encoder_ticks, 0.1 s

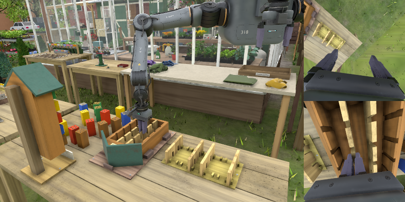R joints 60 86 -114 89 -36 -2 -57, 246 -602 92, 0 -1 -100, -50 -86 1, 10. L joints 144 4 -110 117 -50 41 -152, 318 -40 527, 0 0 -100, 0 100 0, 94. Torso joints 732. Base. Camera 1220 -489 657, -92 -5 -38, -4 100 -5
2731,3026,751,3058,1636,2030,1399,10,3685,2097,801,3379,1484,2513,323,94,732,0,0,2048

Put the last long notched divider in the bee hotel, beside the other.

2723,3024,746,3055,1655,2029,1399,36,3685,2097,801,3379,1485,2513,323,94,732,0,0,2048
